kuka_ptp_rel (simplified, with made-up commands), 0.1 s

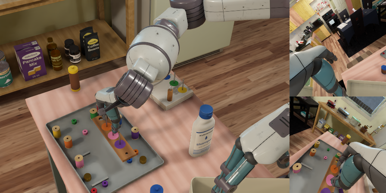R joints 84 47 -76 91 45 -111 123, 747 -376 994, 0 -1 -100, 8 -100 1, 27, tips 21 24 153, 22 89 155, 8 54 83. L joints 105 46 -63 111 66 -97 58, 687 159 1329, 0 0 -100, -100 0 0, 119, tips 22 14 152, 30 -130 154, 6 -130 154. Torso joints 533. Base. Camera 1052 411 1886, -35 -64 -68, -88 47 2

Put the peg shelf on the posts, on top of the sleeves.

R: PTP_REL {A1 -0.17, A2 2.91, A3 0.06, A4 3.35, A5 0.61, A6 0.04, A7 0.04}
R: GRIP(12.6)
L: PTP_REL {A1 0.03, A2 0.08, A3 0.06, A4 -0.02, A5 0.04, A6 0.03, A7 -0.08}
